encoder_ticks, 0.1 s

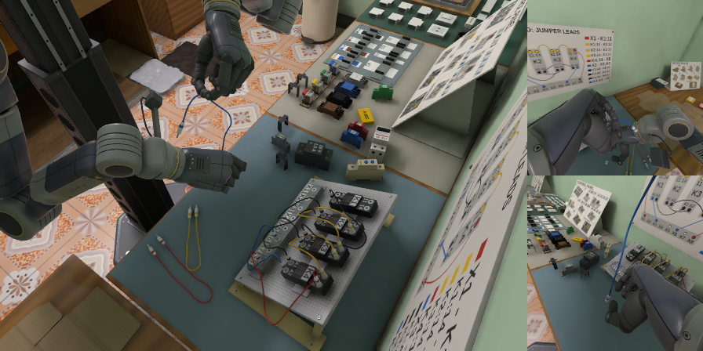R joints 51 22 -73 116 42 -77 14, 397 -14 146, -15 38 -91, 86 50 7, 10, tips 17 30 106, 17 64 108, 7 44 74, -10 40 66, -21 39 60. L joints 38 60 -58 126 61 -75 68, 393 -20 347, -10 -68 -73, -96 26 -11, 0, tips 18 -40 107, 19 -52 108, 6 -45 65, -10 -42 57, -22 -41 52. Torso joints 613. Base. Camera 746 -315 734, -37 46 -80, 82 58 -5
2631,2300,1222,3373,2525,1171,2203,10,17,30,106,17,64,108,7,44,74,-10,40,66,-21,39,60,2478,2732,1390,3484,2746,1191,2827,0,18,-40,107,19,-52,108,6,-45,65,-10,-42,57,-22,-41,52,613,0,0,2048

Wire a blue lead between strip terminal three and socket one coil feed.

2627,2298,1201,3383,2505,1178,2227,10,17,30,106,17,65,108,7,44,74,-10,40,66,-21,39,59,2478,2731,1390,3484,2746,1192,2826,0,18,-44,105,20,-48,106,6,-45,65,-10,-42,57,-21,-41,52,613,0,0,2048
